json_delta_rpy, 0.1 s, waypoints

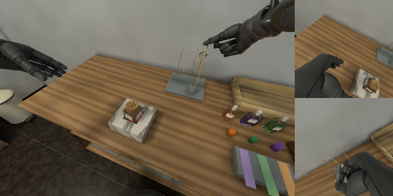R 575 -266 296, 55 61 -57, 50 -79 -37, 0, tips 18 26 125, 20 38 114, 5 34 93, -10 40 66, -21 40 59. L 467 237 269, -13 -75 -64, -92 -15 36, 96, tips 15 12 123, 21 -106 124, 4 -106 125, -13 -107 122, -28 -104 102. Base. Head -4 36. Camera 166 -6 458, 69 -6 -72, -8 -100 1

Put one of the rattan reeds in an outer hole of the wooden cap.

{"right": {"position": {"x": -18.6, "y": 84.4, "z": 8.9}, "rotation": {"roll": 0.7, "pitch": 0.7, "yaw": 7.0}, "thumb": {"thumb_x": 0.1, "thumb_y": 4.7, "thumb_z": -0.9}, "index": {"index_x": -1.1, "index_y": -2.2, "index_z": -1.7}, "middle": {"middle_x": 0.0, "middle_y": -0.1, "middle_z": 0.5}, "ring": {"ring_x": 0.0, "ring_y": 0.0, "ring_z": -0.2}, "little": {"little_x": 0.2, "little_y": 0.0, "little_z": -0.1}}, "left": {"position": {"x": -0.2, "y": -0.1, "z": 0.2}, "rotation": {"roll": -0.1, "pitch": -0.1, "yaw": 0.4}}, "base": {"forward": -0.2, "left": 0.3, "turn_left": 0.0}, "head": {"pan": -0.1, "tilt": -0.2}}
